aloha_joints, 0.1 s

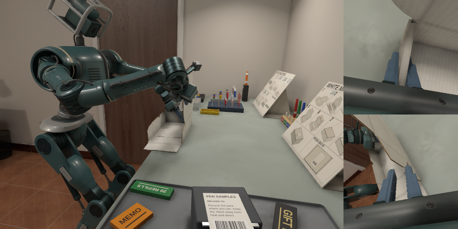R joints 72 40 -53 66 117 -86 -41, 570 -178 1004, 0 81 -58, 91 -25 -34, 18. L joints 74 44 -92 114 38 -73 79, 515 155 829, 60 1 -80, -1 -100 -2, 9. Torso joints 332. Base. Camera 699 -957 1165, -21 94 -27, 98 22 1
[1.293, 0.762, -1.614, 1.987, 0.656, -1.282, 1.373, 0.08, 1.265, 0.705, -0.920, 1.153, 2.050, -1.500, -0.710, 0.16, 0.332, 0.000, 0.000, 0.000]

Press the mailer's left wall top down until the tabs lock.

[1.293, 0.759, -1.616, 1.987, 0.651, -1.286, 1.375, 0.00, 1.245, 0.708, -0.937, 1.134, 2.051, -1.488, -0.588, 0.16, 0.332, 0.000, 0.000, 0.000]
